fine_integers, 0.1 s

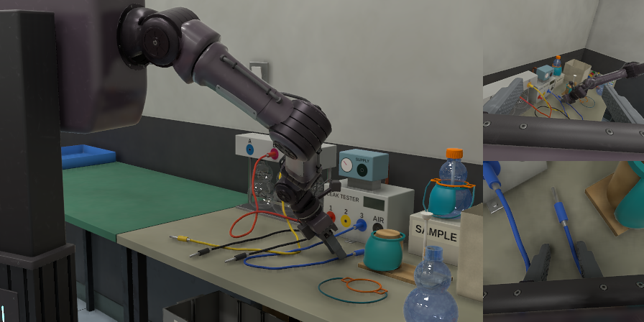R 485 -424 17, 39 -42 -82, -73 -69 0, 36. L 493 158 478, 15 -99 -7, -98 -16 13, 110. Base. Camera -958 -907 522, 87 45 -18, 46 -89 0
48461,-42428,1674,25595,-11035,8054,3638,49338,15782,47819,14327,-10684,11895,11000,0,0,0

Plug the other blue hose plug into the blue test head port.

49213,-42680,1687,25619,-10986,8066,3637,49320,15787,47823,14320,-10690,11905,11000,3,1,1
